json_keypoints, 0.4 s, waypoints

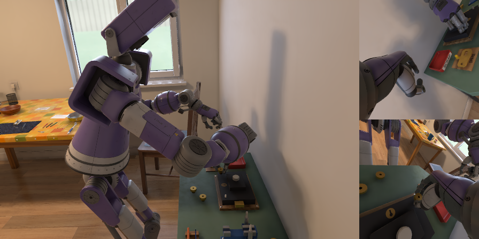R 407 -28 62, 0 0 -100, -60 80 0, 18, tips 14 31 124, 24 64 125, 6 64 125, -10 43 56. L 418 238 125, 34 4 -94, -77 59 -25, 9, tips 17 -30 106, 18 -64 107, 6 -44 74, -10 -40 66. Base. Camera 266 -961 686, -2 92 -38, 100 -1 -6
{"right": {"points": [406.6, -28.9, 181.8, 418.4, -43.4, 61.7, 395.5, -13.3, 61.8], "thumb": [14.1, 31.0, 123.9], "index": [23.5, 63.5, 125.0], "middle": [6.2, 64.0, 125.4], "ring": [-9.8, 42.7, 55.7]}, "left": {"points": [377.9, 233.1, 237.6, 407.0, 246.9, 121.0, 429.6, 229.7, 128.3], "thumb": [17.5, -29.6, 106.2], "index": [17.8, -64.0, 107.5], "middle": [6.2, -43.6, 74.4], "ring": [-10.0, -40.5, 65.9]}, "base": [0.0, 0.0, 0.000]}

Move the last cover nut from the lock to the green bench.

{"right": {"points": [406.5, -27.2, 185.3, 418.4, -27.7, 65.4, 395.5, -26.4, 65.3], "thumb": [15.0, 46.0, 119.8], "index": [22.3, 57.0, 122.8], "middle": [6.0, 55.4, 121.7], "ring": [-9.8, 42.5, 55.8]}, "left": {"points": [377.6, 233.4, 237.6, 406.7, 247.1, 121.0, 429.4, 229.8, 128.4], "thumb": [17.5, -29.4, 106.3], "index": [17.7, -64.1, 107.5], "middle": [6.2, -43.7, 74.2], "ring": [-10.0, -40.3, 66.0]}}
